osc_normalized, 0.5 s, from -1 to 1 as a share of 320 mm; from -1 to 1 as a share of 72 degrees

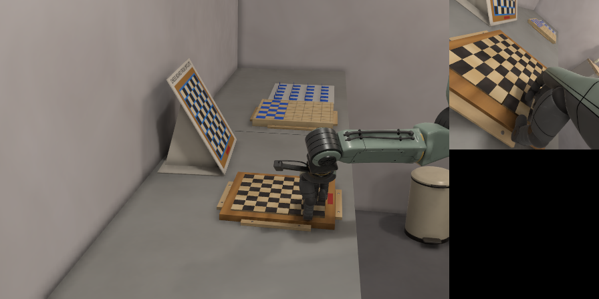R 373 181 22, 3 -1 -100, 54 -84 3, 20, tips 22 29 129, 23 83 130, 8 53 87, -14 48 78. Base. Camera -308 1290 660, 62 -71 -34, -76 -66 0

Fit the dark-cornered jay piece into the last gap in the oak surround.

[0.000, 0.000, 0.020, 0.000, 0.000, 0.000, 0.56, -0.002, -0.014, 0.000, -0.002, 0.016, -0.001, 0.000, 0.000, 0.004, 0.000, 0.000, 0.003, 0.000, 0.000, 0.000]
